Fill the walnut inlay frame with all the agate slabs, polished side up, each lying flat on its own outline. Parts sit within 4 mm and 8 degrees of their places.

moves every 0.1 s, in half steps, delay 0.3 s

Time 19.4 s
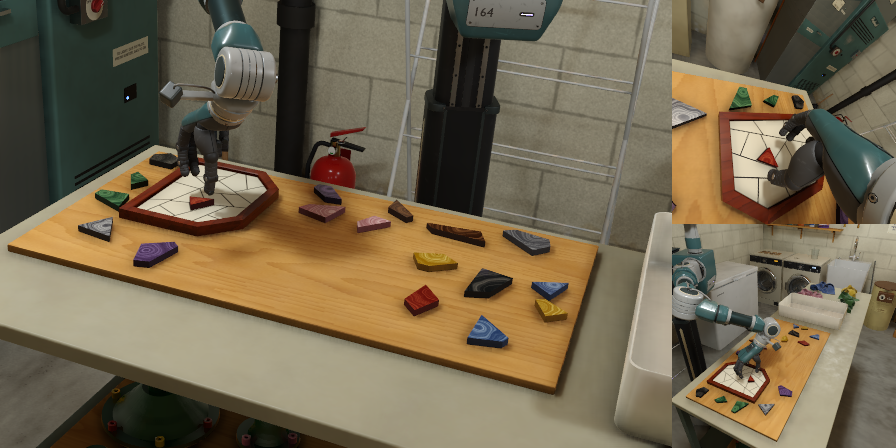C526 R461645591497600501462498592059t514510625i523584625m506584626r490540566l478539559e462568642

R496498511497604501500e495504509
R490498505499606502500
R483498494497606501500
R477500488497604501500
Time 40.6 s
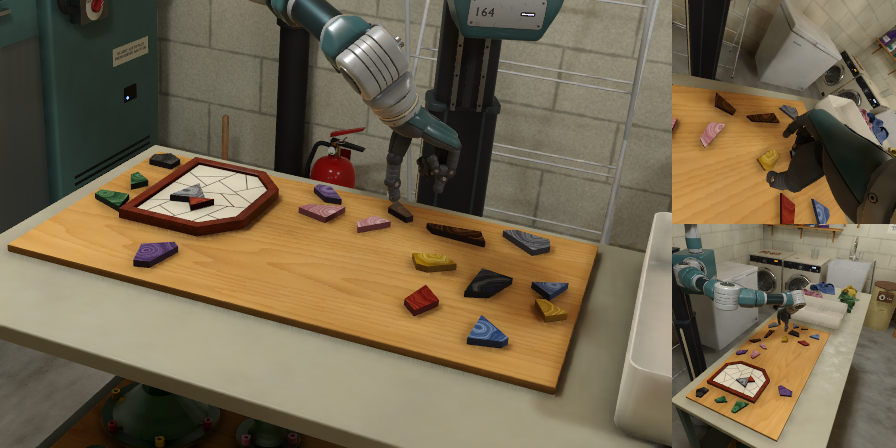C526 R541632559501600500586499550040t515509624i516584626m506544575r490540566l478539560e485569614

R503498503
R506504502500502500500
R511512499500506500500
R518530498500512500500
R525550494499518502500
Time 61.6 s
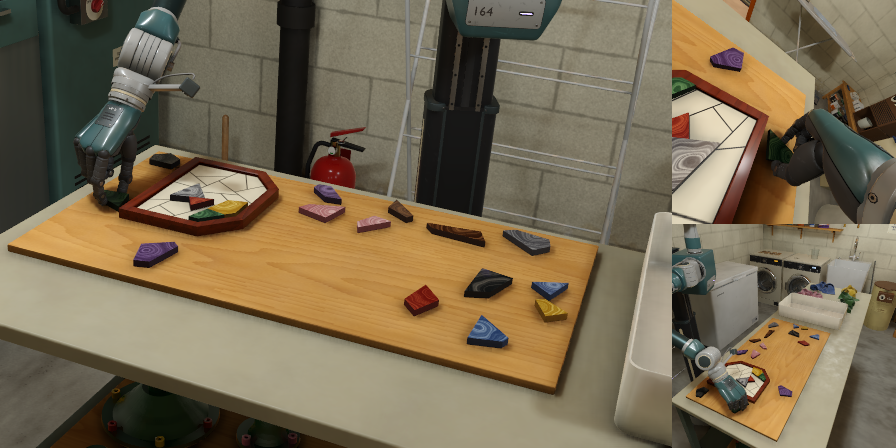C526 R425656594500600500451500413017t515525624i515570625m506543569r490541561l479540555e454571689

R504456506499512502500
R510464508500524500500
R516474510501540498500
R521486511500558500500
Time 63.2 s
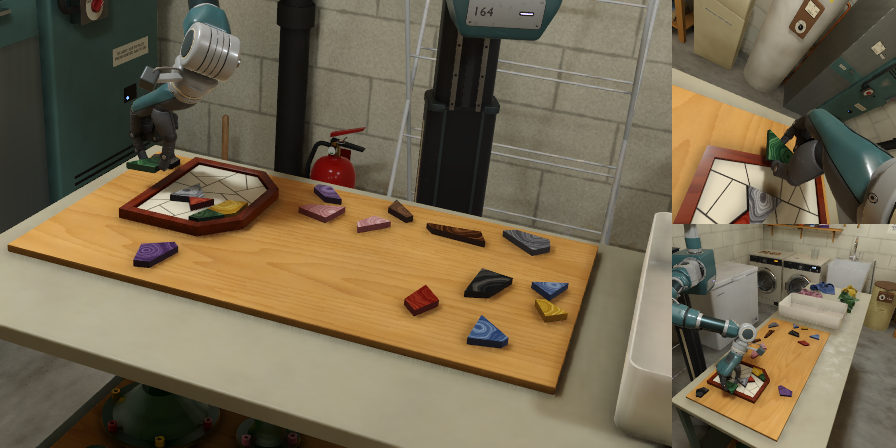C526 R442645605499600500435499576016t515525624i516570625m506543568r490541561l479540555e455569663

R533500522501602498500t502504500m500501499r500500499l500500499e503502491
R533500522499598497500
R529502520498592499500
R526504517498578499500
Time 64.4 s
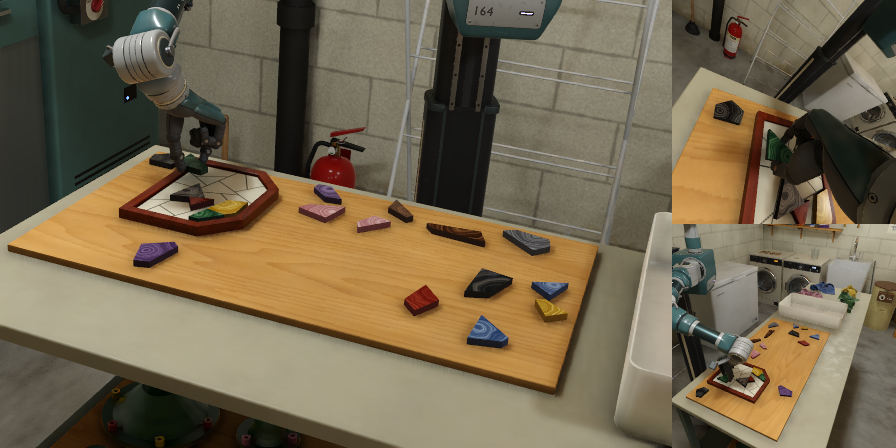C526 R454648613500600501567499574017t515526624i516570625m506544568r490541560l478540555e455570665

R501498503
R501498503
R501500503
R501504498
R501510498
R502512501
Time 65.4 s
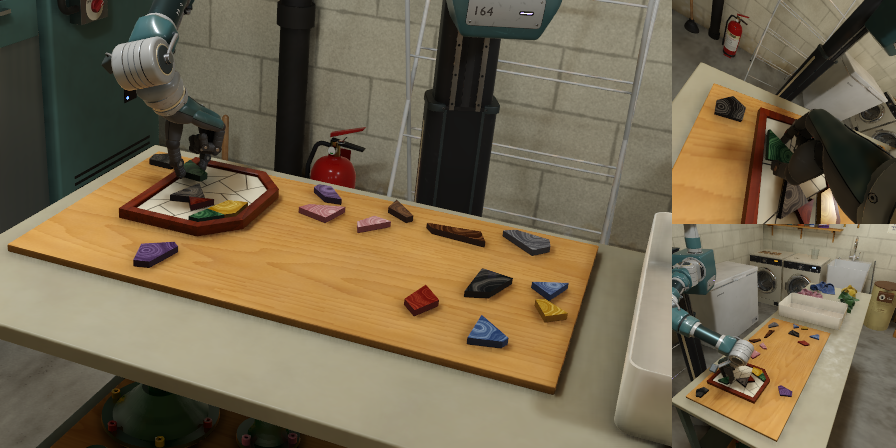C526 R454651612501600501567499574017t515526624i516570625m506544568r490541560l478540555e455571663

R500504500t501501500i500497500
Rt500499500i500499500
Rt500498500i500501500
Rt500498500i500501500
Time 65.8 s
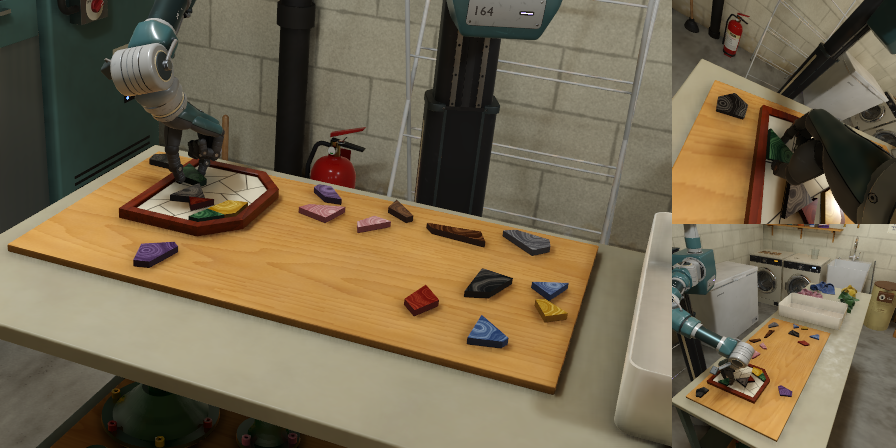C526 R454653612501600500567499574017t515526624i515571626m506544568r490541560l478540555e456571662

Rt500497500i500502500
hold
hold
Rt500498500i500499500m500500502r500500502l500500501
Rm500499504l500500502
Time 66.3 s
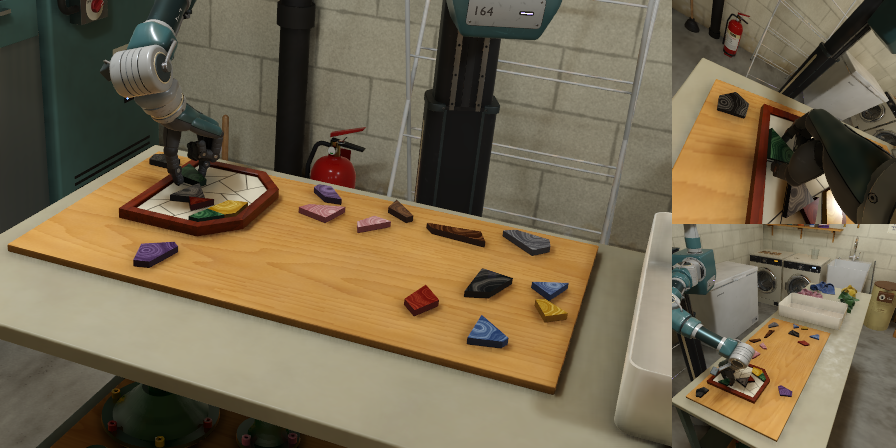C526 R454653612500600500567499574020t515523624i515573626m506544568r490541560l478540555e456571661

Rm500499505r500501503l500500503
Rr500500502
Rm500500502r500500502
Rm500500502r500500502l501500501
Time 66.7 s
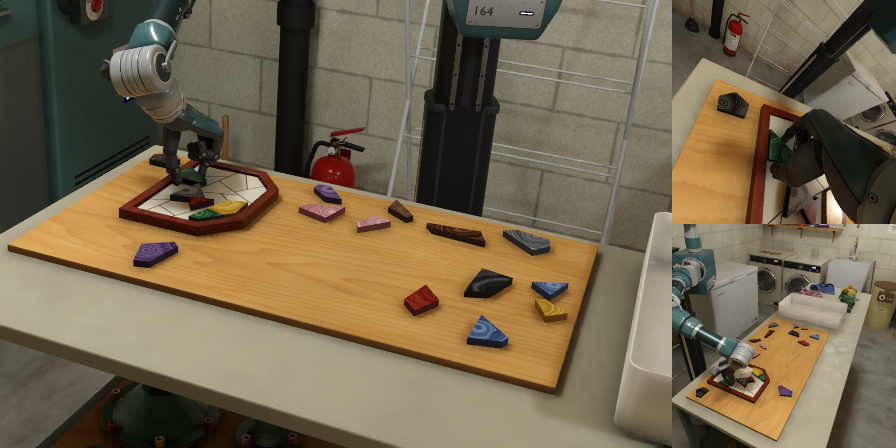C526 R454653612500600500567499574022t515521624i515573626m506543571r490541562l478540556e456571661

R503496503r500500502
R503492503
R503486503r500499501l500499501
R504478501
R506472500501498498500
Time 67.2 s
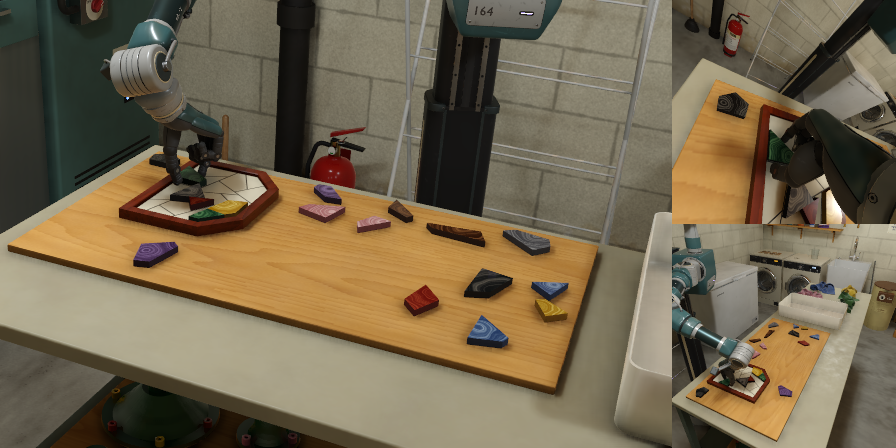C526 R454653612500600500567499574022t515521624i515573626m506543574r490541565l479540558e455571662

R509468497501494498500
R520474492500484500500
R535482484500470500500
R553490474500454500500
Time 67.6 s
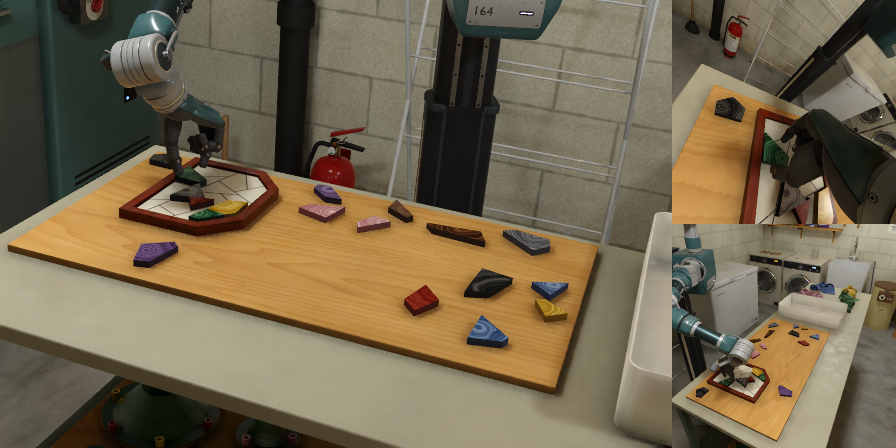C526 R454648611501600501566499575022t515521624i515573626m506543574r490540566l478539559e455570663

R571494465500438500500
R586496457500424500500e519492430
R599498451500412500500e529488413
R609498446500402500500
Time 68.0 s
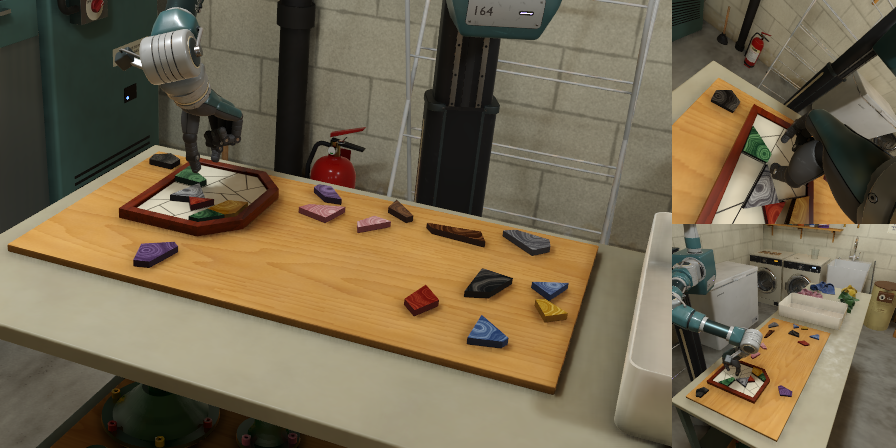C526 R464645606501600501539499592022t515521624i515573626m506543574r490540566l478539559e457570656

R616498444500396500500
R616498442500396500500
R616498442500396500500
R616500442500394500500e569492413
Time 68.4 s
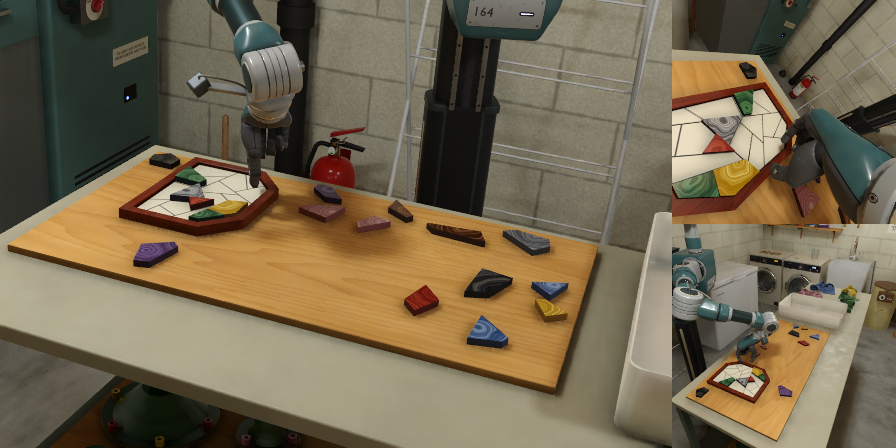C526 R487645594500600501470499595022t515521624i515573626m506543574r490540566l478539559e465568637

R616498442500394500500e570486422
R617498440500396500500e569486432
R616498442500396500500e570484441
R616500442500394500500e565484450
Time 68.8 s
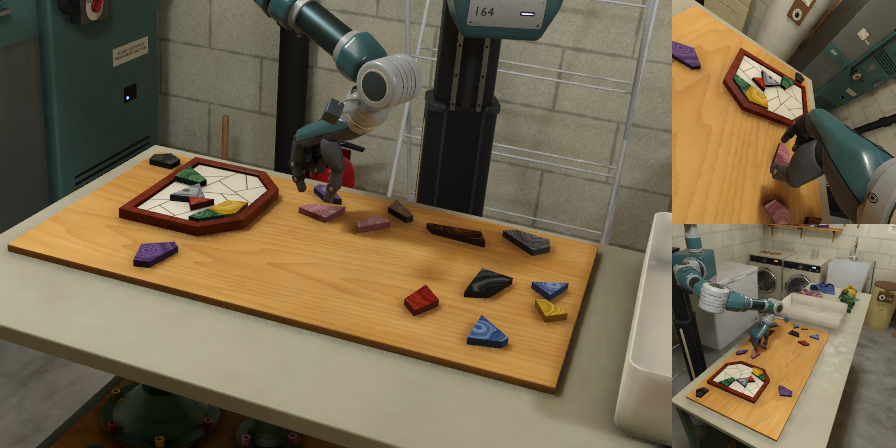C526 R511645581499600501411499546022t515521624i515573626m506543574r490540566l478539559e479566619

R616498442500394500500
R618498443501394498500
R616500444501394498500
R615498441501394498500
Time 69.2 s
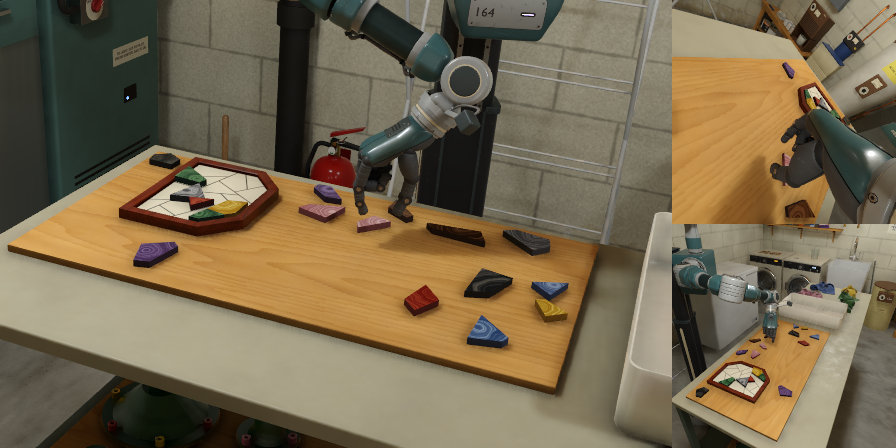C526 R536645568498600501404498471022t515521624i515573626m506543574r490540566l478539559e493563607

R615498441501396498500
R612498443499398497500
R607500445499402497500
R595500450499410497500
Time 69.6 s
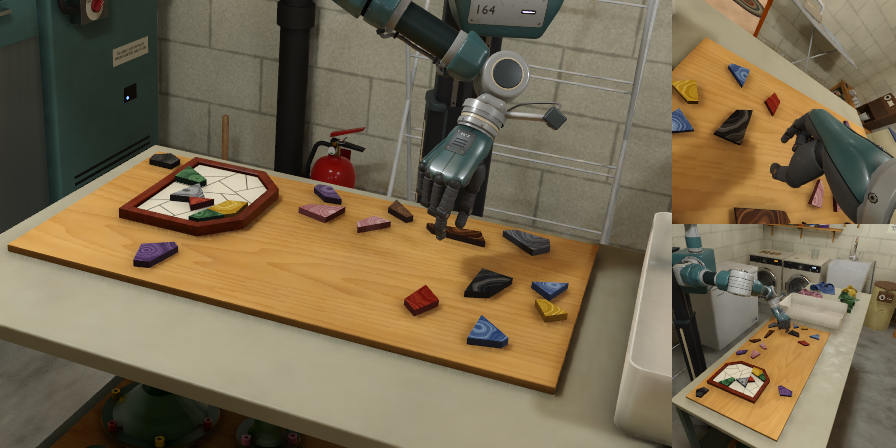C526 R560645556498600501452500412022t515521624i515573626m506543574r490540566l478539559e502561603

R582502456501422498500
R565508465501440498500e531500489
R547514472499456497500
R532516481499472497500
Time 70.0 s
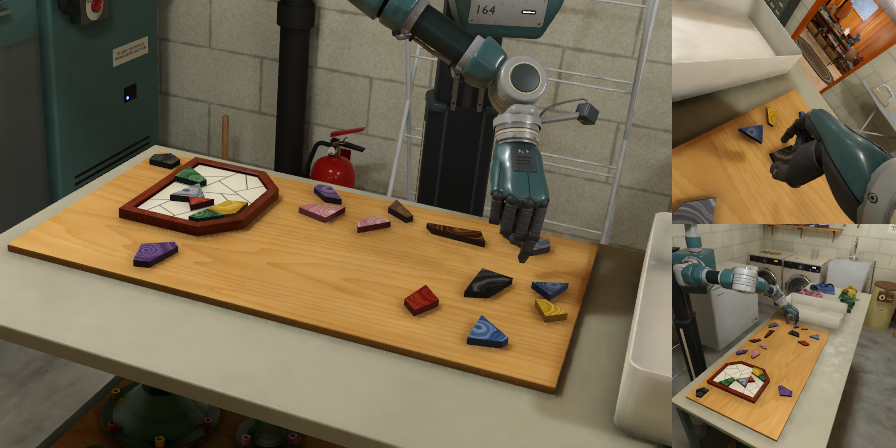C526 R581645545498600500517500401022t515521624i515573626m506543574r490540566l478539559e509560600

R516520491501484498500
R507518498501492498500
R502512501
R502506501
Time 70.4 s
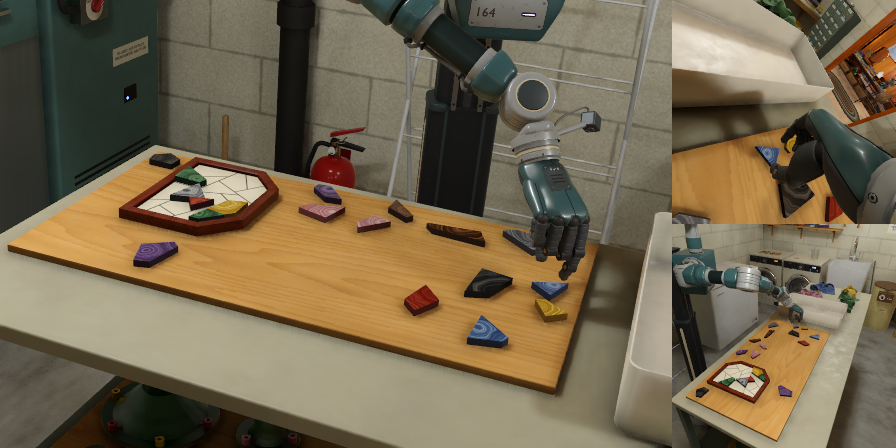C526 R589649540499600500540500409022t515521624i515573626m506543574r490540566l478539559e514562598

hold
hold
hold
R503504505
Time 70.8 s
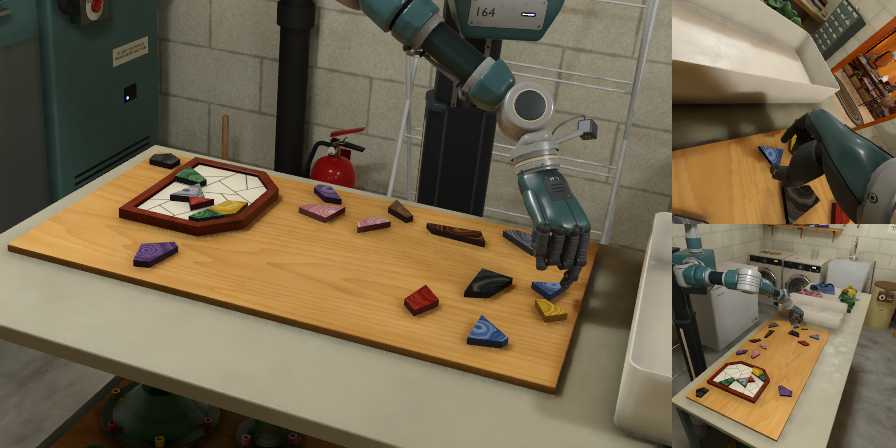C526 R589651540499600500542500409022t515521624i515573626m506543574r490540566l478539559e514563598

R503512505501500498500
R503518503
R503520503t501503500i500496499
R505518504
R503512503t500505500i500494499m500501498r500500498l501500499
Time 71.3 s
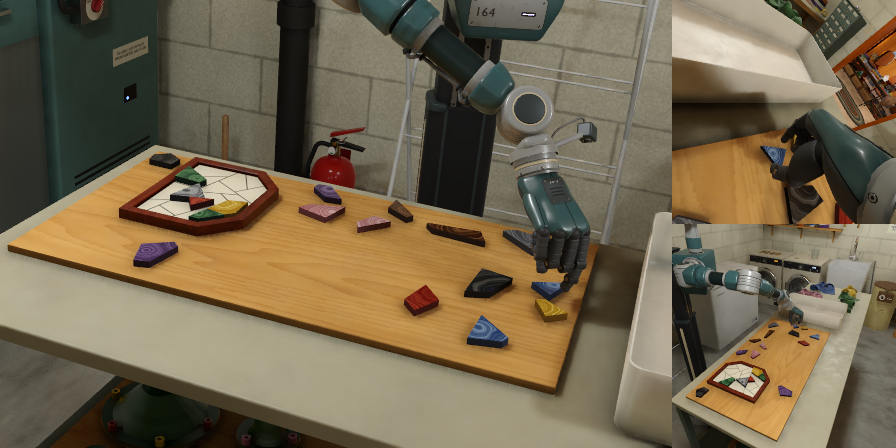C526 R589653540500600500542500409022t515521624i515573626m506543574r490540566l478539559e514565598

Rt500499500i500501500m500501500r500500501l501500501
Rt500504499i500497499m500500499r500500499l501500500
R501500503t500501500i500500501m500500502r500500501l500500501
Rt500504500i500497500m500500501
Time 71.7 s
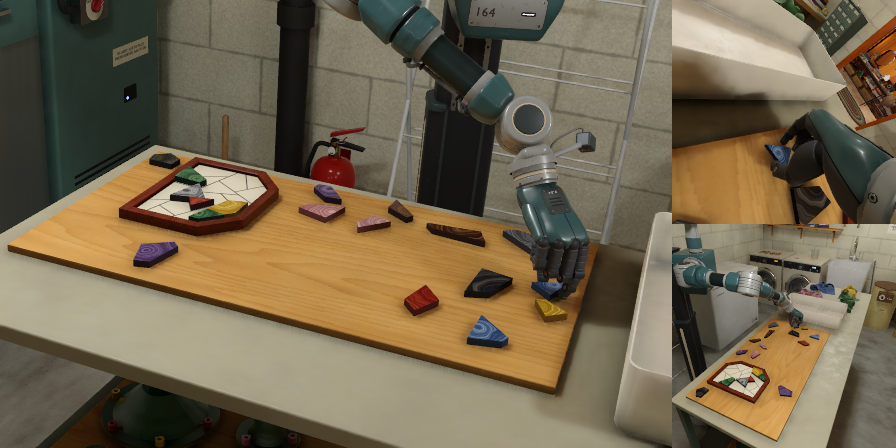C526 R589656541500600500542500409017t515524624i515569625m506544573r490540566l479539559e515567598

Ri500498501
Rt500504500i500495500
Rt500504500
Ri500494500
Ri500496499r500500499
Rt500503499i500495498m500500497r500500497l500500498
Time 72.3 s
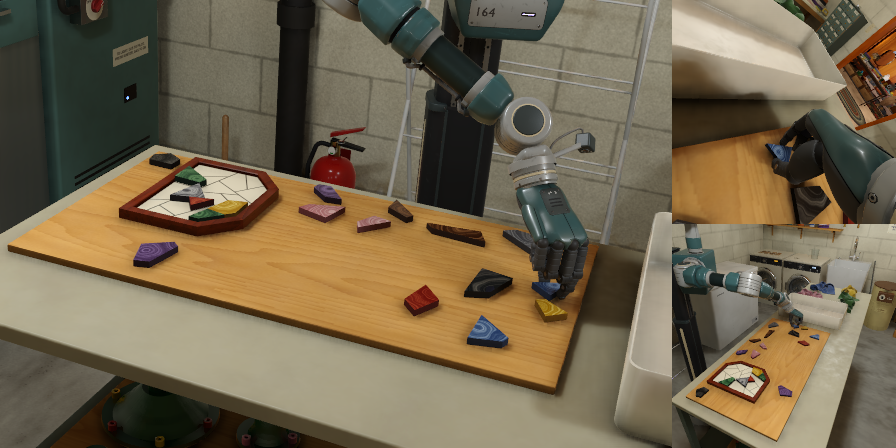C526 R589656541500600500542500409010t515529624i515565626m506544574r490540566l479539560e515567598

Rt500506499i501494498
Rm500500497r500500497l501500497
Rt500505499m500500497r500501498
Rm500500497r500501498l501501498
Rr500501498
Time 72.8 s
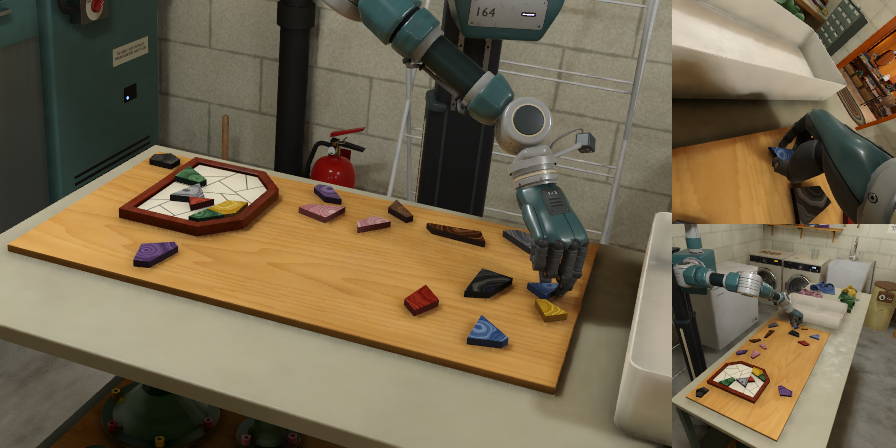C526 R589656541500600500542500409006t515532624i516561625m506544571r490540563l479539557e515567598

R501498503l500501499
R501492503m500500499l500500499
R501484503
R502470501
R501458503i500498500
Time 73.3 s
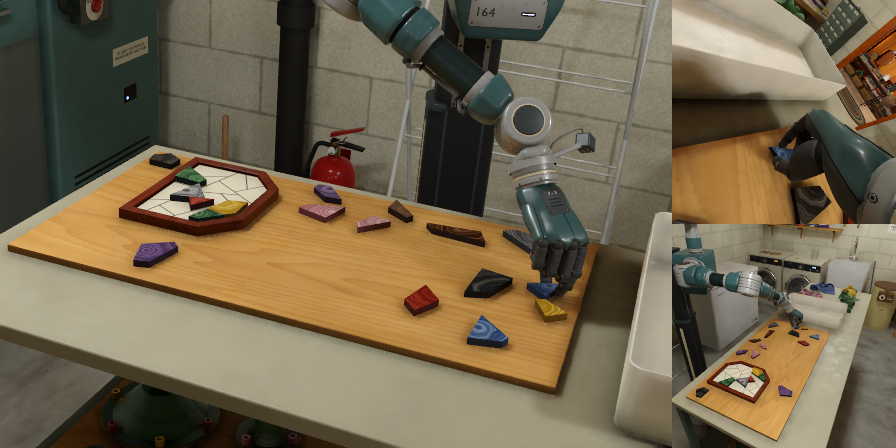C526 R589656541500600500542500409005t515532624i516561625m507544569r490541561l479540555e515567598

R501452503
R501454503t500501501i500500501m500500506r500499505l500499505
R503466503i500499501
R501478503t500502501i500498501
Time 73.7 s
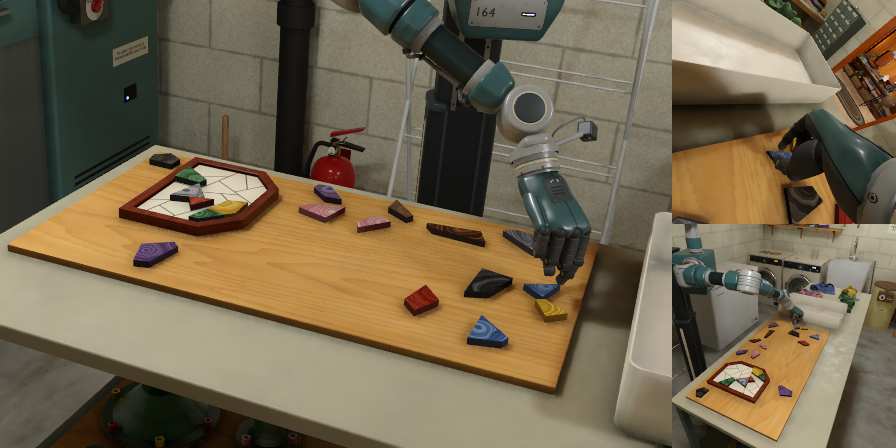C526 R589649541500600500541500409001t515535623i516558624m507544568r490541561l479540555e513562599

R502490501t500504500i500496500
Ri500495500
R501498503t499504500i500495500
Rt500504500
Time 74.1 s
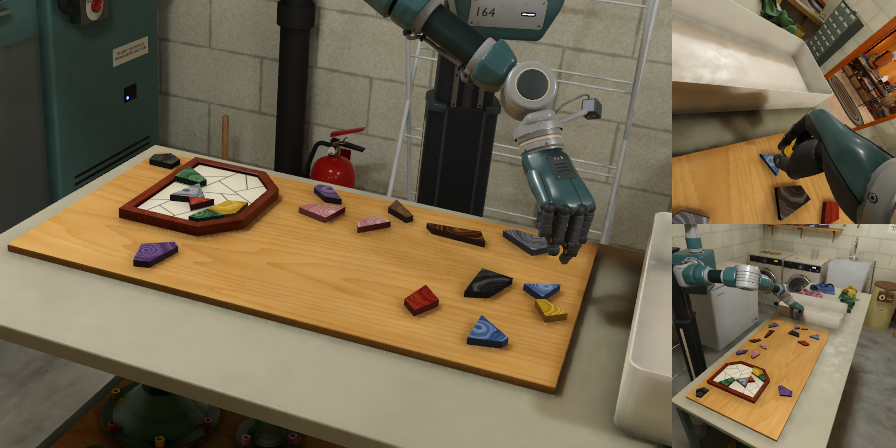C526 R589643541500600500542500409000t515536624i516557626m507544574r490540565l479539560e512559599

hold
Rt500502499i501495498 B502502496
Rt500505499i501493498m500500498r500501498l500500498 B507506485
Rm500500497r500500497l501500497 B514513469
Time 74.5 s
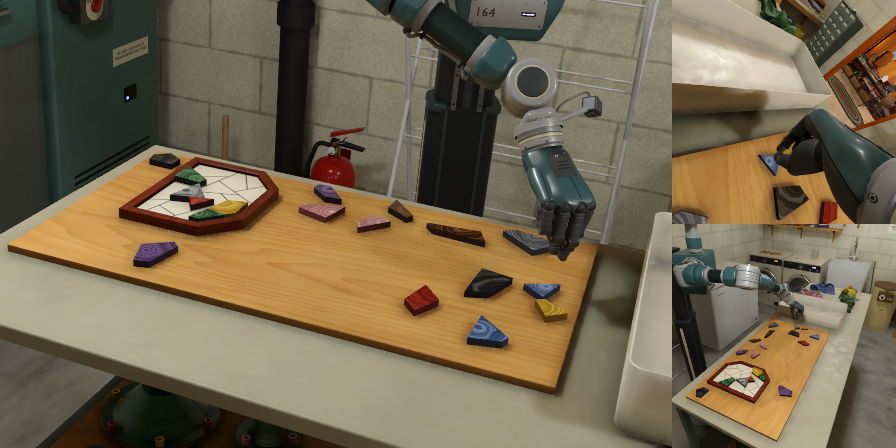C526 R589643541500600500542500409000t515540624i516553626m507544574r490540566l479539560e512558599

Rm500500497 B522519453
R504502499m500500497r500500497l501501498 B529524441
Rl500501498 B533527433
Rr500501499 B534528429
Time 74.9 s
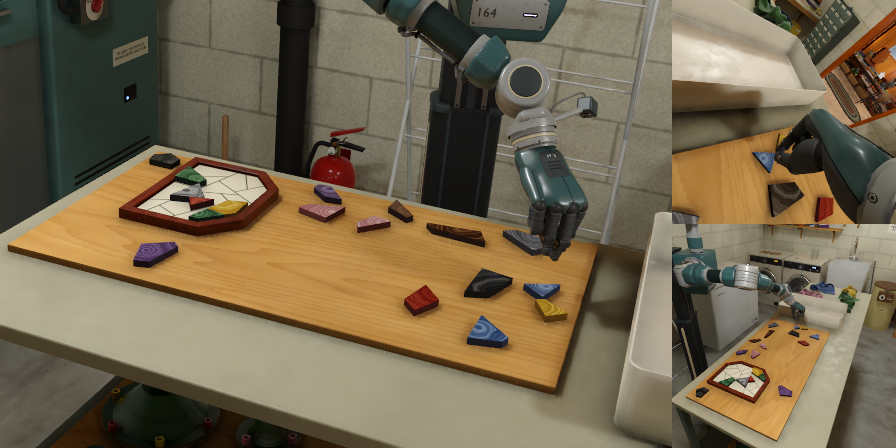C526 R583643537500600500536500407000t515540625i517551626m507544572r490540563l479539558e510559600

Rt501504498i501496499 B533527430
B531525435
Rt500504498 B526522445
Rm500500499 B520517457
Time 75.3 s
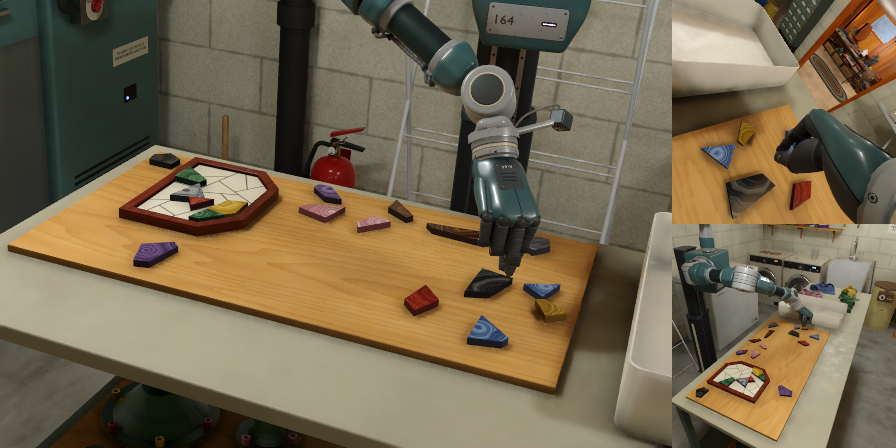C526 R563643525500600500517500401000t515540625i517551626m507544569r490541561l479540555e503559602

Rr499500499 B513511473
B505504488
hold
hold
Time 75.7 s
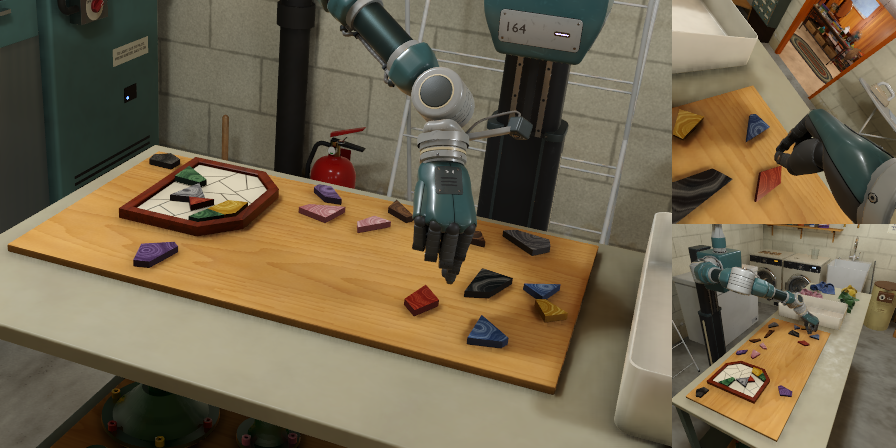C526 R546643519500600500502500400000t515540624i517551626m507544569r490541561l479540555e499558604

hold
hold
hold
hold
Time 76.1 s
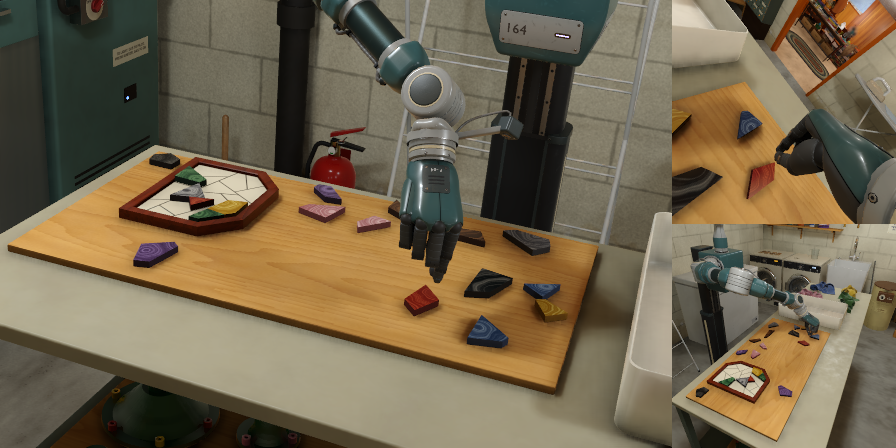C526 R545642519500600500501500400000t515540624i517551626m507544568r490541561l479540555e498558604

Rt500503499
hold
Ri500497499
Rt500504498
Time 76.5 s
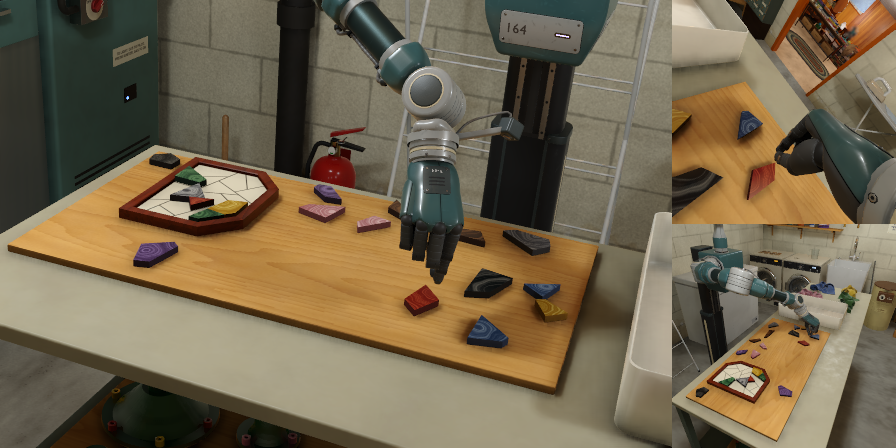C526 R545643519500600500501500400000t515540624i517551626m507544568r490541561l479540555e499558604

Rt500502499i500500499
Rt500493500i499509502m500500503r500500502l500500502
Rt500484500i499521501m500500505
Rt500482500i498524501m500500505
Rt500487500r500500502l500500502
Ri499508499r500500502
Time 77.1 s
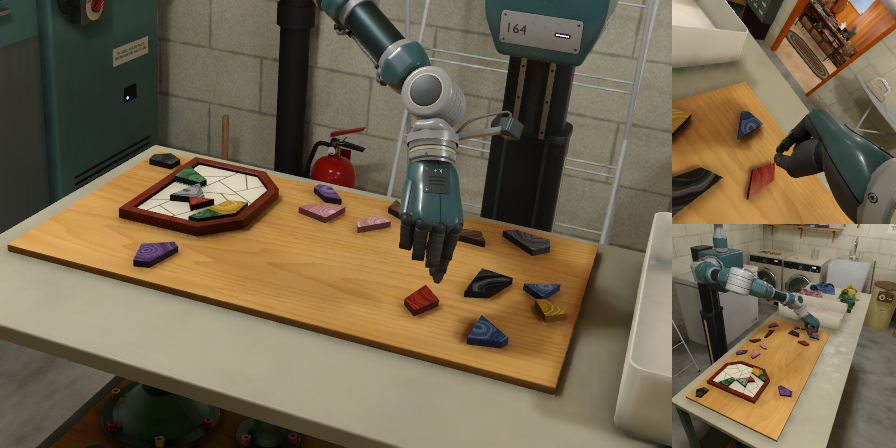C526 R545643519500600500501500400002t515533624i516557627m507544571r490541562l478540557e499558604

Ri500501499r500500502
Rr500500502
Rt500501500
Rl501499501
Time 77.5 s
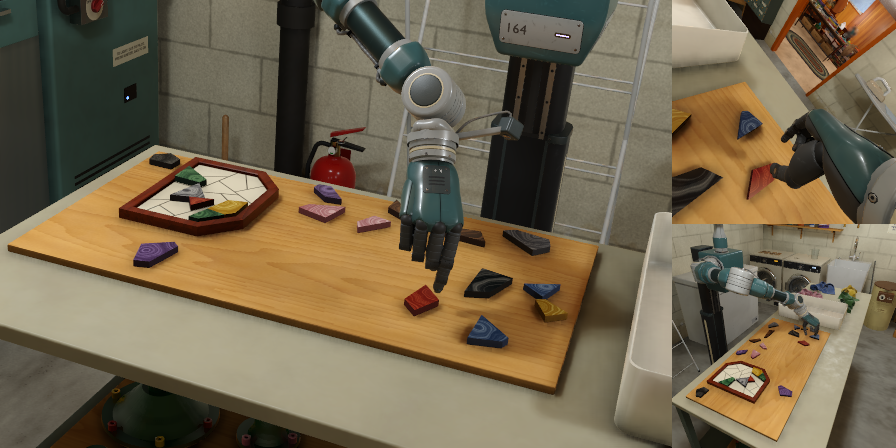C526 R545643519500600500501500400023t515520624i515573626m507544574r490541565l478540559e499558604

hold
Ri499499500
Ri500499500
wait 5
R504494501
R504486501
R505474504
R513466506
R538460519
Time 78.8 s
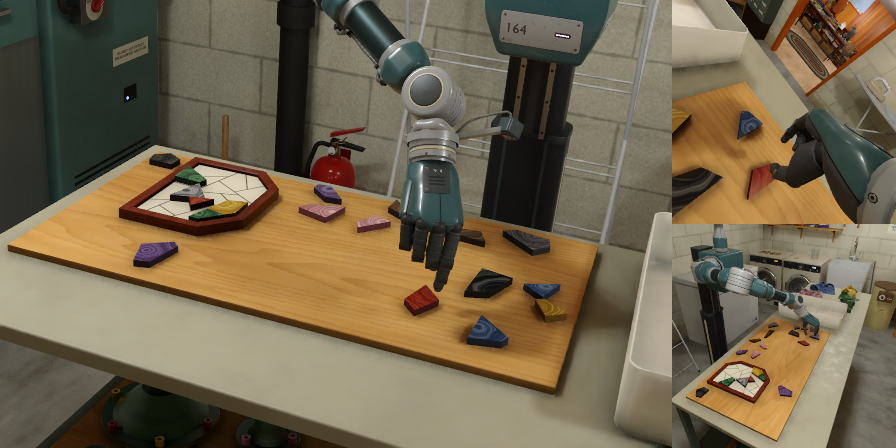C526 R545642519500600500501500400022t515521624i515572626m507544574r490541566l479539560e499558604

R564460530
R582470540
R583482541500500500500
R569492534
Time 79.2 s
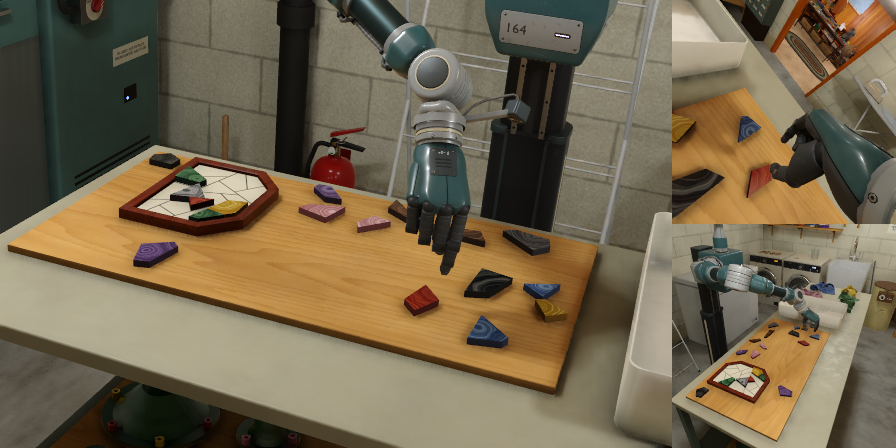C526 R550635521500600500501500400022t515521624i515572626m507544574r490541566l479539560e499553604

R547498522
R527500513
R511500506
hold
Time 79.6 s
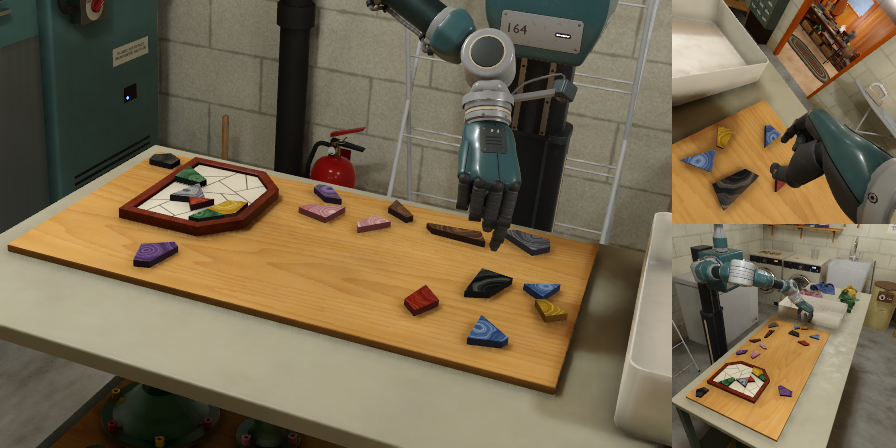C526 R565632529500600500501500400022t515521624i515572626m507544574r490541566l479539560e504551601

hold
hold
hold
hold
hold
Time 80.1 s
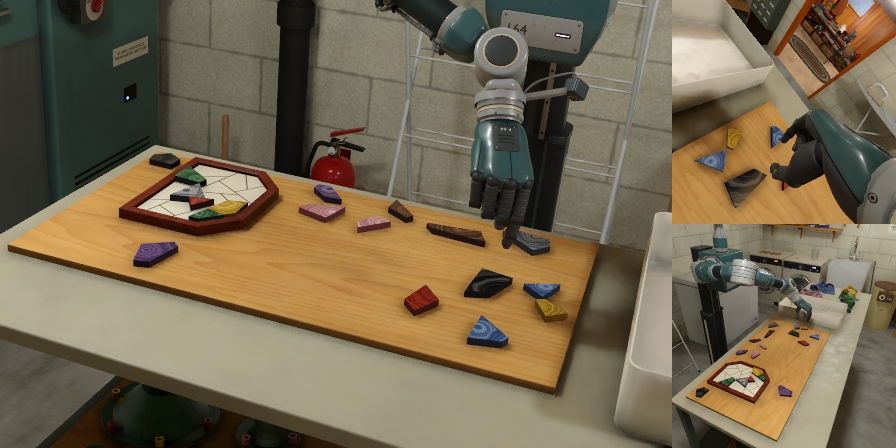C526 R567632530500600500501500400022t515521624i515572626m507544574r490541566l479539560e504551601

R520510511500488500500
R540522520500476500500
R562544529500462500500
R575560534500454500500e522530478
R575568536500454500500
R563564532499460502500
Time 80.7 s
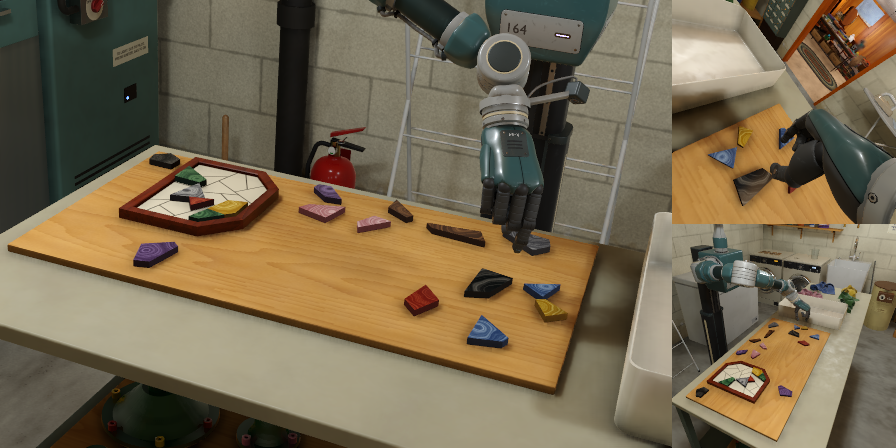C526 R574636533501600500517500401022t515521624i515572626m507544574r490541566l479539560e505554599

R538550519498474499500
R515530507
R501514503
hold
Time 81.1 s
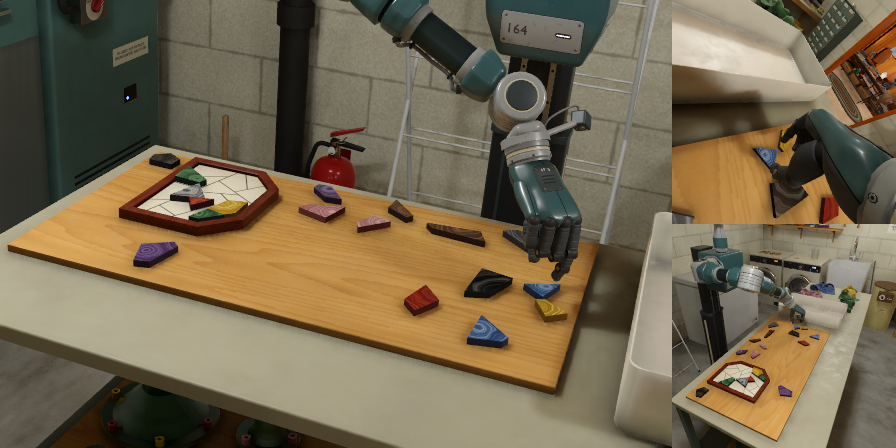C526 R586650539500600500543500410022t515521624i515572626m507544574r490541566l479539560e510562595

hold
hold
R504504501
R502512501
R502518501501500503500
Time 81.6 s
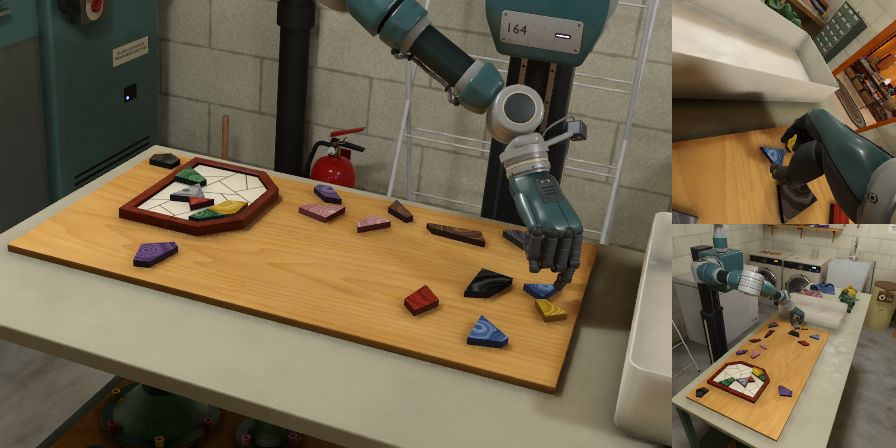C526 R586651539501600499544499410022t515521624i515572626m507544574r490541566l479539560e510563595

R502520501t500502500i499497500e501526498
R504518501i500497500e496524501
R502512501t500505499i500495499m500500498r500500498l500500498
Rt500499500i500499500m500500501r500499500l501500500
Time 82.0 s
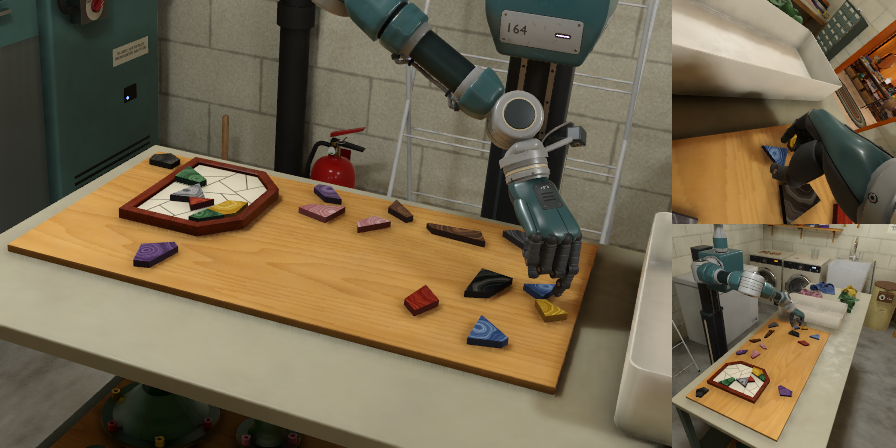C526 R586655539500600500544500410021t515522624i515572626m507544574r490541566l479539560e510567594

Rt500503499i500495499m499500500r500500499l500500499
Rt500500501i500499500m499500502r500500501l500500501
Rt500503500i500496500
Rt500503501i500497501m500500501
Rt500504500
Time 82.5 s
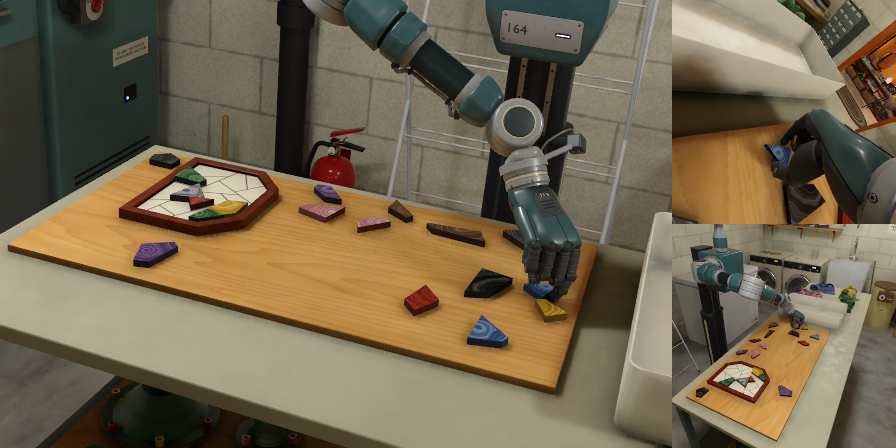C526 R586656539500600500544500410015t515525624i515567625m506544574r490540565l478539559e510568594

Rt500504500i500495500
Rt500502500i501493500
Rt500504499i500494498m500500499
Rt500505499m500500497r500500497l501500498
Rt501508498i501494498
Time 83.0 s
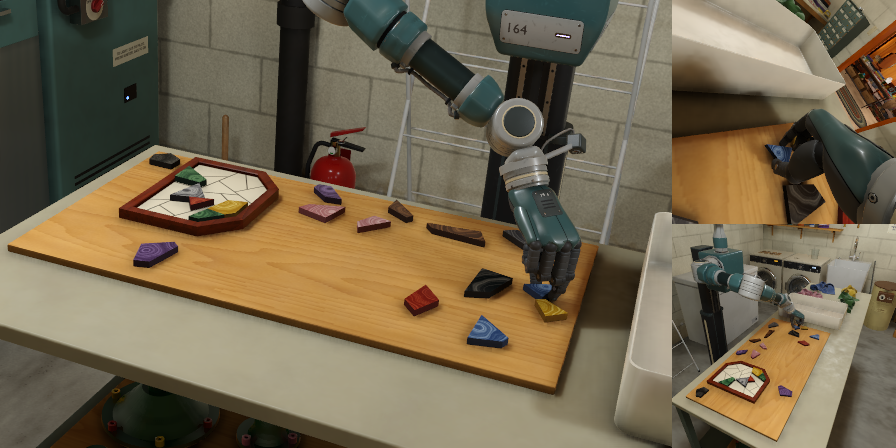C526 R586656539500600500544500410011t515527625i515563626m506544574r490540566l478539559e510568594

Rm500500497r500500497l501500497
Rm500500497r500501497
Rm500500497l500501498
Rt500503500
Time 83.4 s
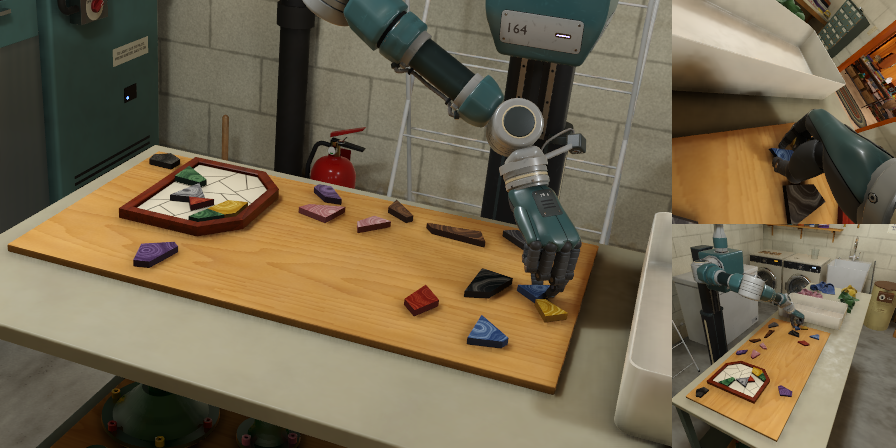C526 R586656539500600500544500410005t515531624i516559625m506544572r490540563l479539557e510568594

hold
R502496501m500500499
R502488501
R502474501
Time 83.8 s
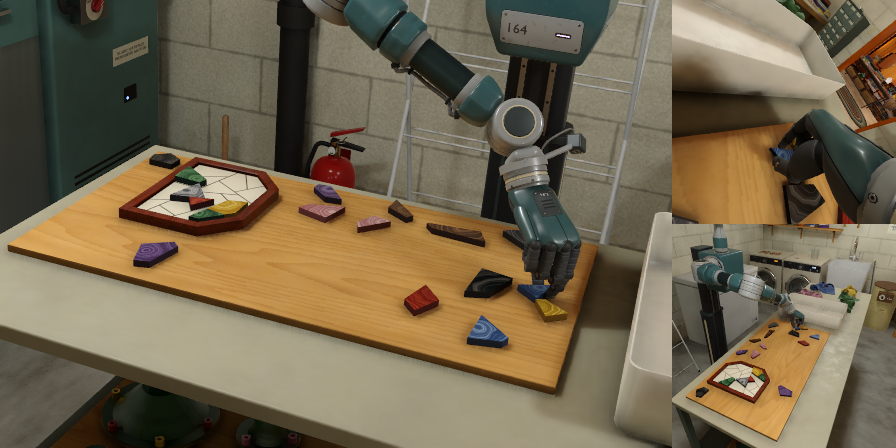C526 R586656539500600500544500410005t515531624i516559625m506544569r490541561l479540555e510568594

R503464503500502500500i500498500
R501460504500504500500t500501500i500498500
R499462504500506500500t499500501i499502501m500500506r500499505l500499504
R494470504500512500500t500503501i500498501
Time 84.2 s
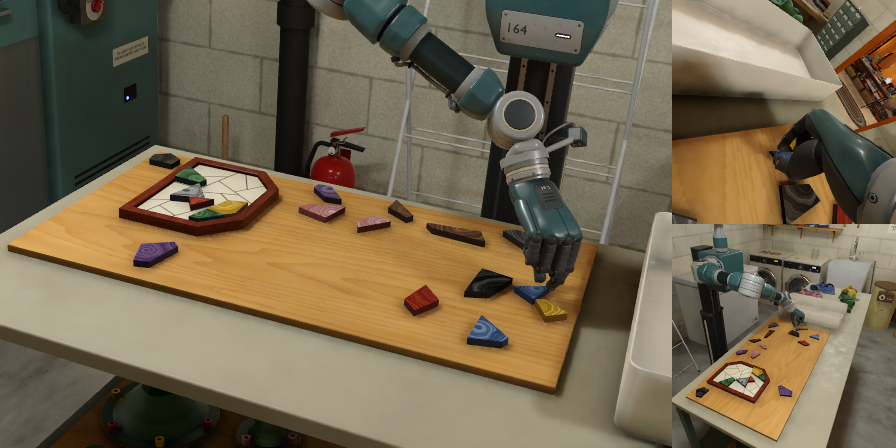C526 R586651539500600500543500410001t516534624i517556624m506544568r490541561l479540555e509565595

R489480509500520500500t500504501m500500505
R482490515500530500500t500505500i501495500
R482496515500530500500t500506500i501495500
R490500509500518500500t500503499i500498499
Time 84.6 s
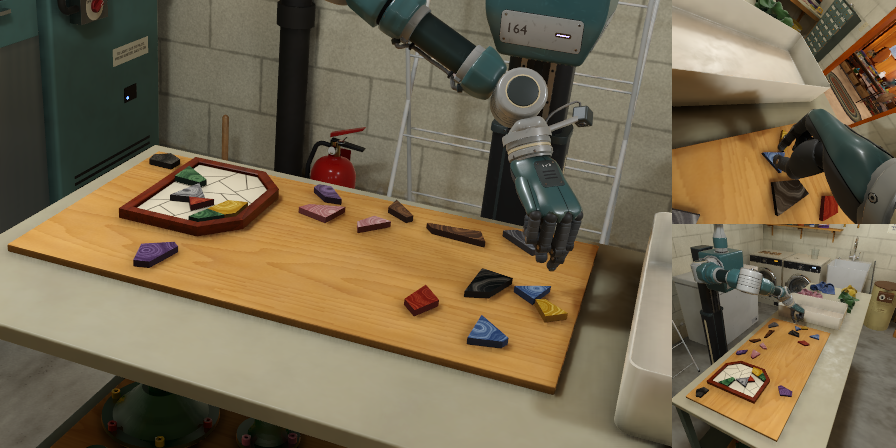C526 R584645540500600500535500406000t515536625i516555626m506544574r490540566l478539559e508561596

Rt500506498i500494498m500500498r500500498l501500499
Rt500507498i501494498m500500497r500500497l501500497
R502500501500500500500t500506499i500498500m500500497
Rt500504499i500501500l500500499
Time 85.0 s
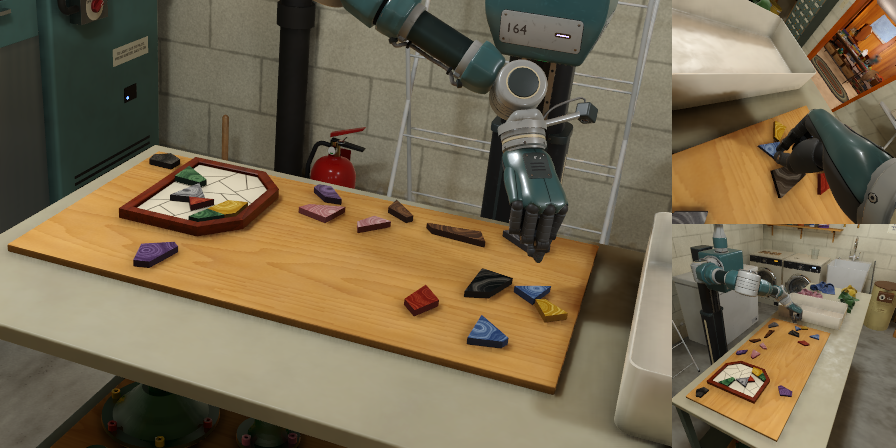C526 R581645542501600500521500402000t515539625i517550625m506544574r490540566l478539559e506563597

Rt500495500i499509501m500500501r500500501l500500501
Rt500485500i498517501m500500503r500500502l500500502
Rt500482500i498519500r500500502
Ri499514499r500500502l500500502
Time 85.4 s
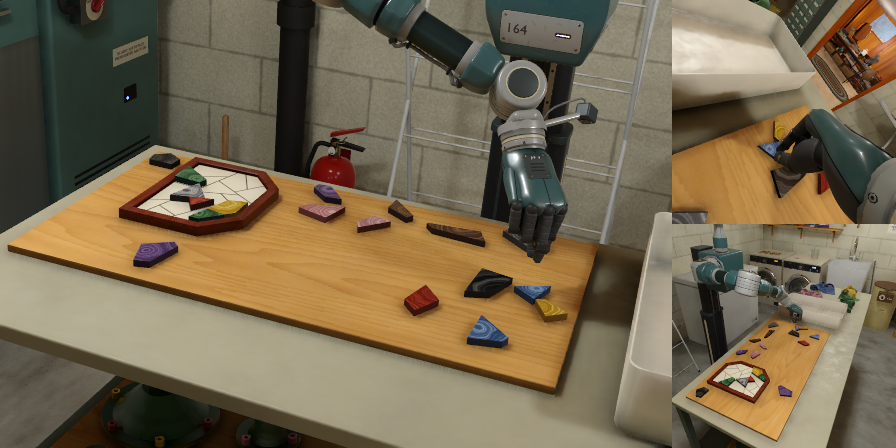C526 R581645542501600500521500402000t515540625i516553626m506544571r490540563l479539557e506563597

hold
hold
Ri500501500
hold
